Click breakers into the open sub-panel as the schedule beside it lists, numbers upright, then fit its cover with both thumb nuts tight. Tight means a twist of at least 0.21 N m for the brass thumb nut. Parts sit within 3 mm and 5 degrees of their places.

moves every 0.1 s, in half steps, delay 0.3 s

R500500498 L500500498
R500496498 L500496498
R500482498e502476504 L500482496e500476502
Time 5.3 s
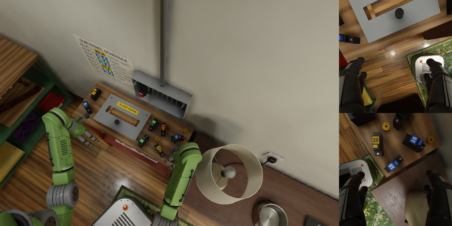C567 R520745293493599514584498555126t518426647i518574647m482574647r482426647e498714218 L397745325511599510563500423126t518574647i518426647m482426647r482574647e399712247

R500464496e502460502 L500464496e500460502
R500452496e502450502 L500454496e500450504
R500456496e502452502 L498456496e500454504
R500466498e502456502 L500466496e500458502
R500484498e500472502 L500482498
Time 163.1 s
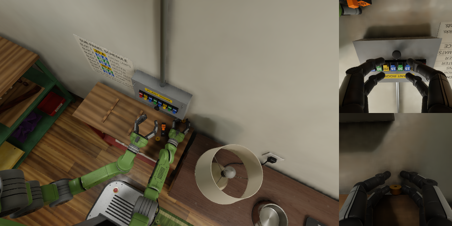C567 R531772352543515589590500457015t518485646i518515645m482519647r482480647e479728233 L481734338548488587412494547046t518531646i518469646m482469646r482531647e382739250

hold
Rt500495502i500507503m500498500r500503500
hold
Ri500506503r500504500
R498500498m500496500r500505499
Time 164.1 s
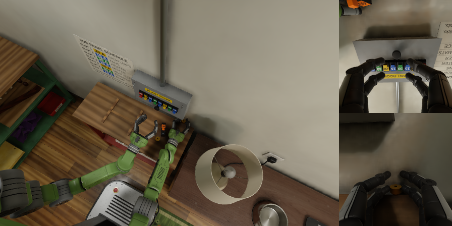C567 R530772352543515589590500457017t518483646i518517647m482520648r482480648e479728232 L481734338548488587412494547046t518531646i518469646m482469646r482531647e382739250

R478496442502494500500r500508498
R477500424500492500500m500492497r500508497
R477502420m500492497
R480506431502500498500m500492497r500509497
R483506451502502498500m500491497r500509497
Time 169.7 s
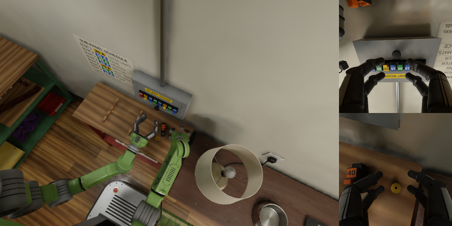C567 R523766331508583556599500485052t518466647i518534647m482534647r482466647e481720228 L481734338548488587412494547046t518531646i518469646m482469646r482531647e382738250

R498508498t500498501i500503501m500503501r500497501
hold
Ri500505501
R498502500t500499500
Rt500504500i500497500m500497500r500503500
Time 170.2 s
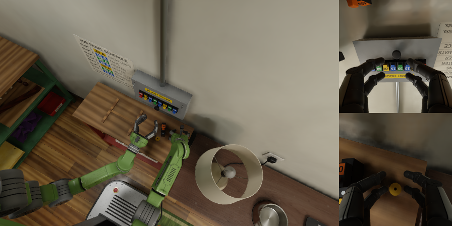C567 R523773331507583556599501486036t518474646i518525646m482525646r482475645e481722228 L481734338548488587412494547046t518531646i518469646m482469646r482531647e382738250

Rt500510500i500490500m500491500r500509500
R498502498t500502499i500497499m500497499r500503499
Rt500506498i500492498m500491498r500508498
Rt500505500i500496500m500496500r500504500
R500502500t500504501
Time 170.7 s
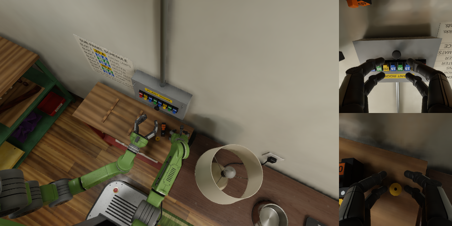C567 R523773331508583556599501486032t518477647i518524647m482525647r482476647e481722228 L481734338548488587412494547046t518531646i518469646m482469646r482531647e382738250

Rt500503501i500497501m500497501r500503501
Rt500501499i500498499m500498499r500502499
Rt500504498i500494498m500493498r500507498
Rt500507497i500490496m500489496r500512496
Rt500507498i500490497m500488496r500512496
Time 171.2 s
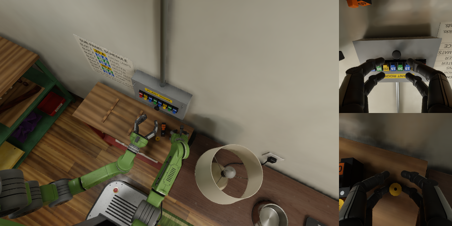C567 R523774331508583556599501486022t518481647i518519647m482520647r482480647e481722228 L481734338548488587412494547046t518531646i518469646m482469646r482531647e382738250

hold
Ri500497499
R498498498t500494503i500509504m500498501r500501501
Rt500493503
Rr500502501
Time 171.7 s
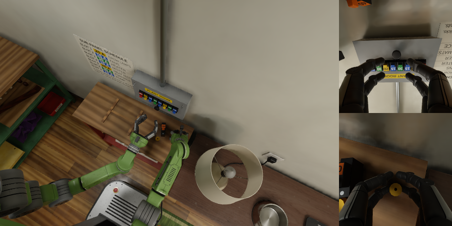C567 R523774331508583556599501486003t518489644i518508643m482519646r482481646e481722228 L481734338548488587412494547046t518531646i518469646m482469646r482531647e382738250

Rr500504500
Rm500496499r500504499
Rr500504499
R498494500r500505499
R498482500m500495498r500505498
R498470498
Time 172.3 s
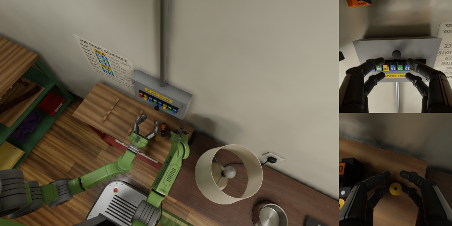C567 R523773331508583556599501486019t518483647i518517647m482520648r482480648e481722228 L481734338548488587412494547046t518531646i518469646m482469646r482531647e382738250

R496464494m500494498r500505498
R495460490m500494498r500506498
R493456488
R495464490m500493498
R496482494
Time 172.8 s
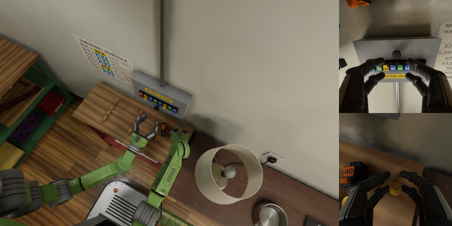C567 R523767330508583556599501486019t518483647i518517647m482519647r482481647e481721228 L481734338548488587412494547046t518531646i518469646m482469646r482531647e382738250

Rm500493497r500507498
Rm500492497
Rr500507497
Rr500508497
R498500498500500498500m500492497
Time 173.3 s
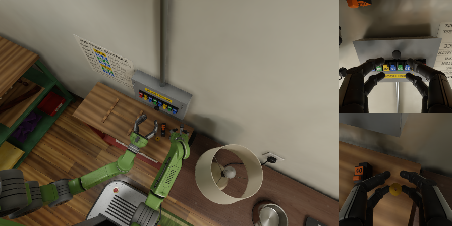C567 R522761329508583556599501486019t518483647i518517647m482519647r482481647e480719226 L481734338548488587412494547046t518531646i518469646m482469646r482531647e382738250

R496494498501490490500
R496488496501478482500m500491497
R496486496502472476500r500509497
R494486494500470474500
R492482493500470474500
